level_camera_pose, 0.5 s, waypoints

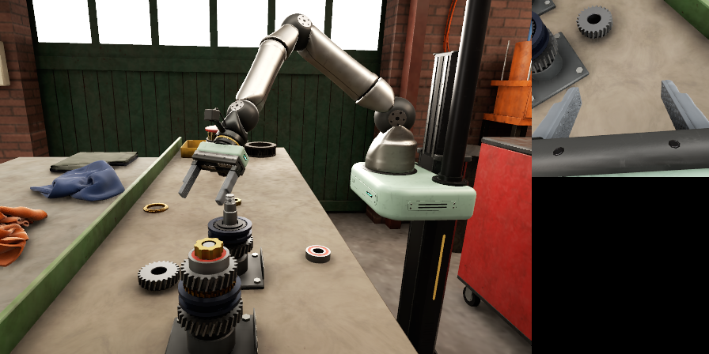R -128 233 698, -33 66 -67, -90 -1 44, 82. Base. Camera 328, 0 27 96, 100 -2 0
R468558424467566433410499544082 B500500500

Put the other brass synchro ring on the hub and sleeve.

R436564460447564444427500568082
